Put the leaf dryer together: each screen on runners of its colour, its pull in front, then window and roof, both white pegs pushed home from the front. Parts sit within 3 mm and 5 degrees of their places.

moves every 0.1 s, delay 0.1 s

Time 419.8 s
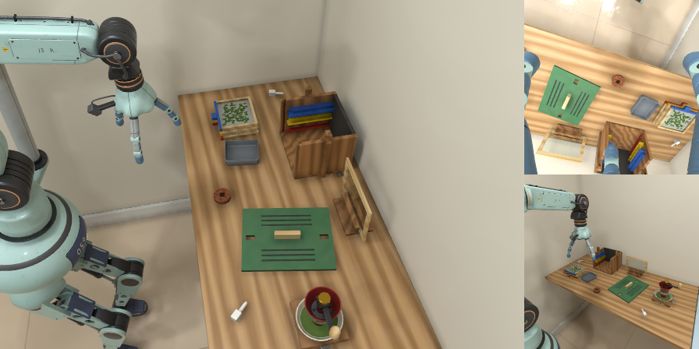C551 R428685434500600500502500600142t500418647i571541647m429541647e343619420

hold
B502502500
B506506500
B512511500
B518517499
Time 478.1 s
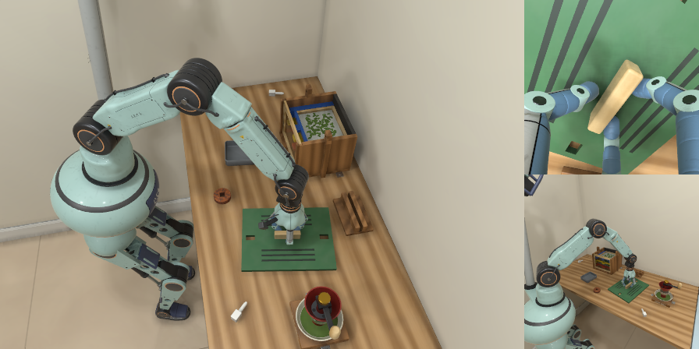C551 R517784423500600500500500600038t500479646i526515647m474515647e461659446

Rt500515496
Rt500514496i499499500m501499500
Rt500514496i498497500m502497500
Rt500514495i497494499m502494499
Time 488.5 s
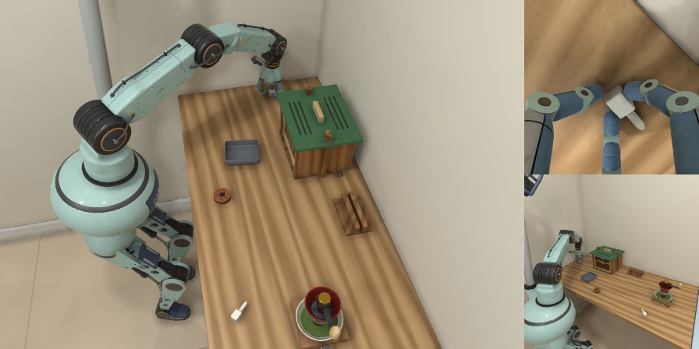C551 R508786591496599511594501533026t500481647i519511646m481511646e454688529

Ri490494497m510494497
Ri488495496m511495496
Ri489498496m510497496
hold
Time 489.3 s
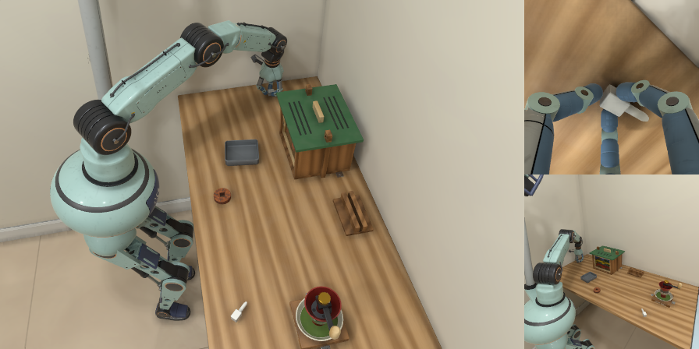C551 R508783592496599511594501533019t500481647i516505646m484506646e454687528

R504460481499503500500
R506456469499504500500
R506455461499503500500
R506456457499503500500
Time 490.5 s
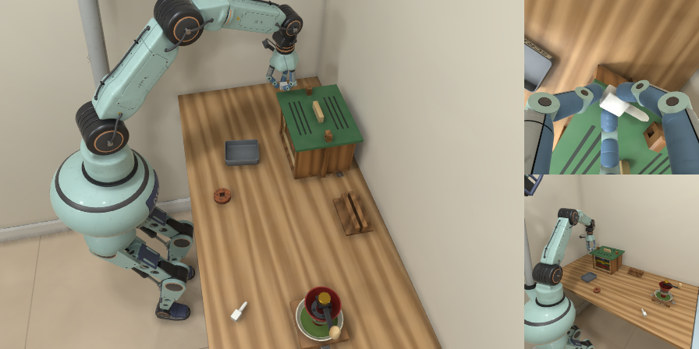C551 R518738542498600509598501519019t500481647i516505646m484506646e448647497

R514510491499502500500
R507507498
hold
R500500500
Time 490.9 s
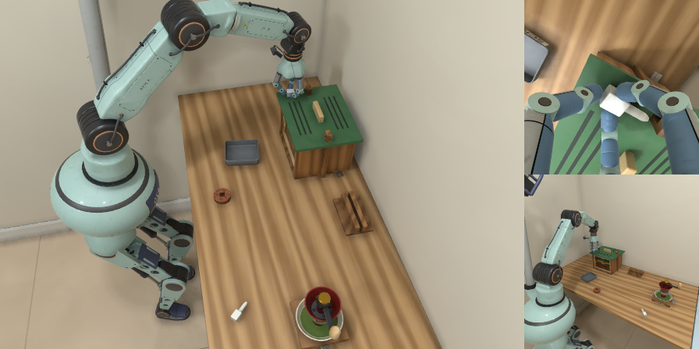C551 R522740538497600508599501516019t500481647i516505646m484506646e451650496

hold
hold
R502501501499498499500
R503502501498495499500
R504502502498493499500
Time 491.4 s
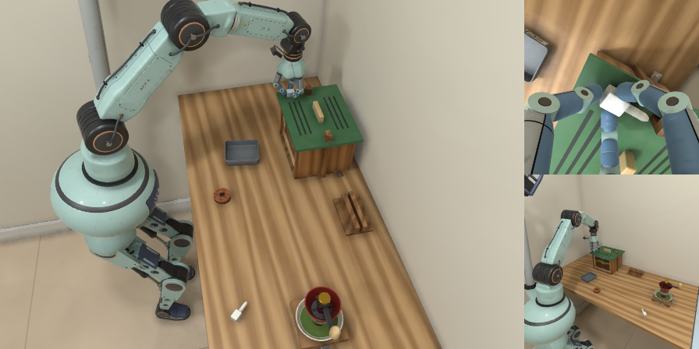C551 R523741538498600507599501517019t500481647i516505646m484506646e451650496

R504502502497493498500
R506501502498495498500
R507501502
R508501502500499500500
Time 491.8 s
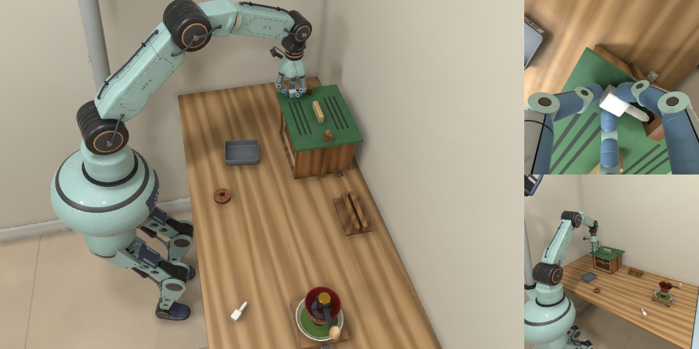C551 R525741539500600504596499526019t500481647i515505646m484506646e452652498

R507501502
R505500501
hold
hold
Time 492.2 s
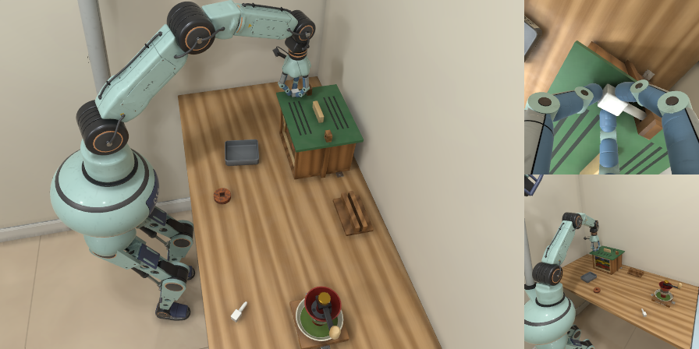C551 R527741539499600504596500527019t500481647i515504645m484505646e454655498

R501501500
R502501500
R506501501
R511501502
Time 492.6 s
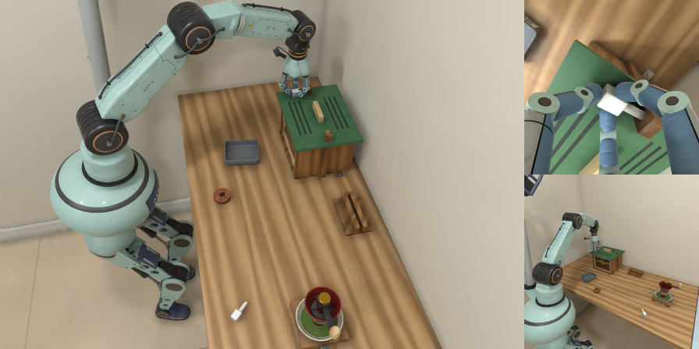C551 R528742539499600504596500527019t500481647i515504645m484505646e454655498

R514501503
R515500503
R515501503t500502499
R514501502
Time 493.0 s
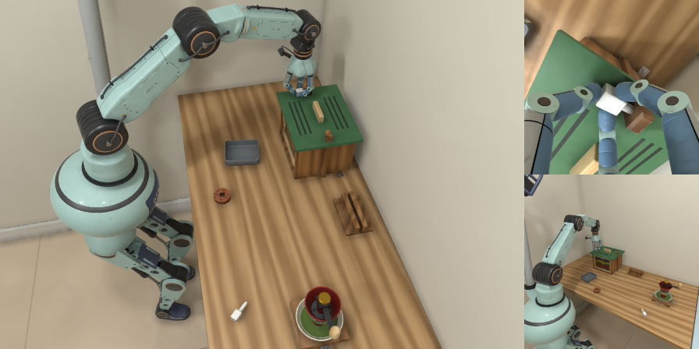C551 R532742540499600504596500527019t500480647i516504645m484503645e457659500

R512501502t500503498
R510501502t500504498m509502497
R511501501t500508497
R512501501
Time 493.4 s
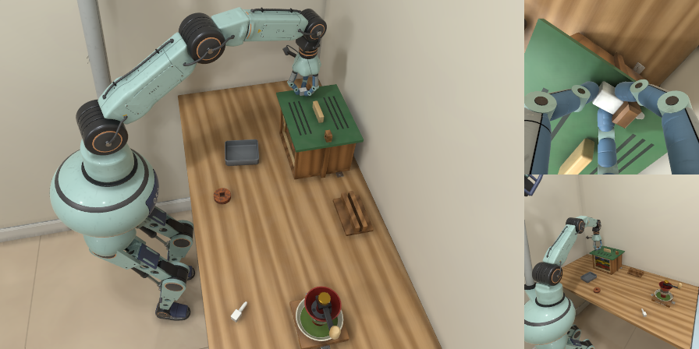C551 R536742541499600504596500527021t500477648i515503645m484501645e460664501

R511501501500500499500t500507499
R509501501t500513497
R502501499t500519494
R495501498t500522492
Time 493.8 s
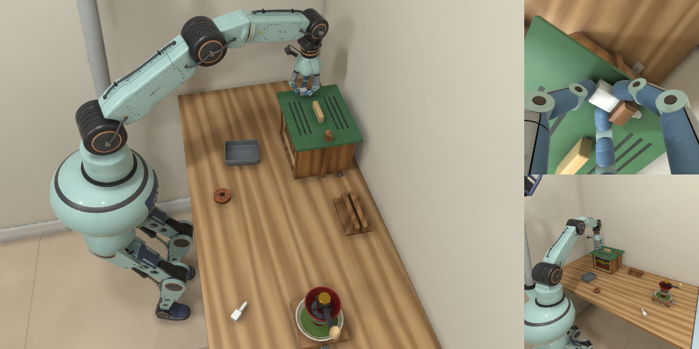C551 R537742541498600503596501527023t500473649i516501645m484499644e461667502

R496501498t500523489i490502497
Rt500522488i490498495m510500496
hold
hold
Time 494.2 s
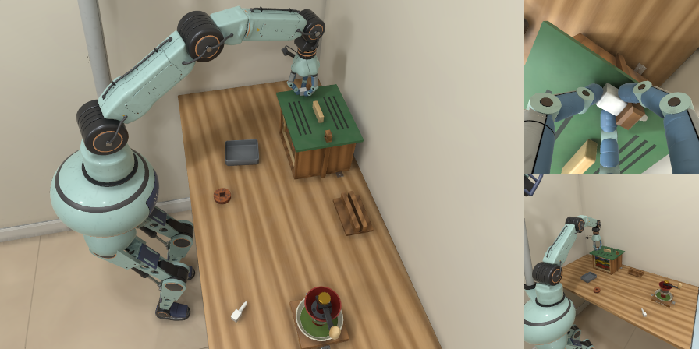C551 R534742541499600503596500527019t500482647i516507646m485506645e459662501

Rt500488500i507504500m493504499
R503499500t500490499i506503499m494504499
Rt500493497i506504499m494504499
Rt500488499i505504498m495504498
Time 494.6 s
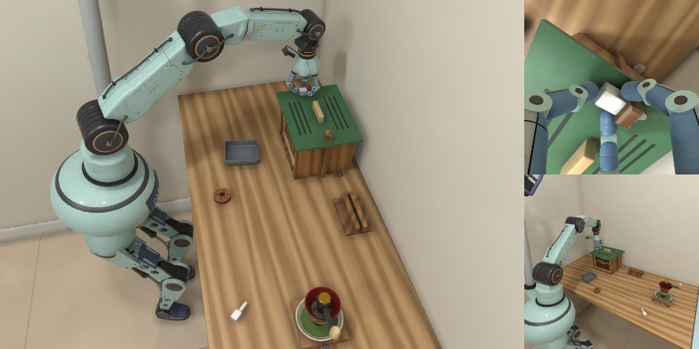C551 R535742541499600504596500527030t500475645i520509645m480508644e459662501

Rt500488501i506505499m492505500
Rt500490502i510506501m490506501
Rt500496502i512508503m488509503
Rt500499501i510507503m490508503
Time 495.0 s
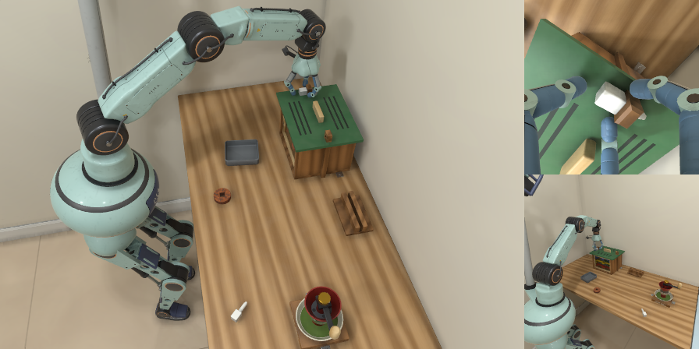C551 R535742541499600504596500527050t500463646i528515644m472513644e459662501

Rm494506502
hold
hold
R499491500
